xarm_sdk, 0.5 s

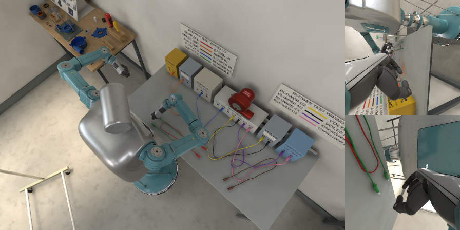R 287 66 95, -6 64 -76, -100 -9 0, 13, tips 17 27 107, 17 67 108, 6 44 74. L 381 431 139, 58 -28 -77, 43 90 0, 13, tips 17 -27 107, 17 -67 108, 7 -44 74. Base. Camera 26 -527 1358, 23 35 -91, 68 -72 -11
right.set_servo_cartesian([286.9, 66.2, 94.7, -179.8, 40.1, -84.6])
right.set_gripper_position(114)
right.move_thumb(17.4, 27.3, 106.6)
right.move_index(17.4, 66.6, 108.0)
right.move_middle(6.4, 43.8, 74.0)
left.set_servo_cartesian([380.9, 431.4, 138.7, -179.7, 39.9, 155.0])
left.set_gripper_position(119)
left.move_thumb(17.1, -26.8, 106.9)
left.move_index(17.3, -66.7, 107.6)
left.move_middle(6.6, -43.9, 74.1)
base.move(0.0, 0.0, 0.0)

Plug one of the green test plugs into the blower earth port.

right.set_servo_cartesian([286.8, 67.9, 52.6, -179.8, 40.1, -84.6])
right.set_gripper_position(118)
right.move_thumb(17.9, 26.8, 107.5)
right.move_middle(6.4, 43.8, 74.1)
left.set_servo_cartesian([380.9, 431.8, 138.5, -179.7, 39.9, 155.0])
left.set_gripper_position(117)
left.move_thumb(17.0, -26.7, 106.9)
left.move_index(17.4, -67.0, 107.7)
left.move_middle(6.6, -43.9, 74.2)
base.move(0.0, 0.2, 0.0)
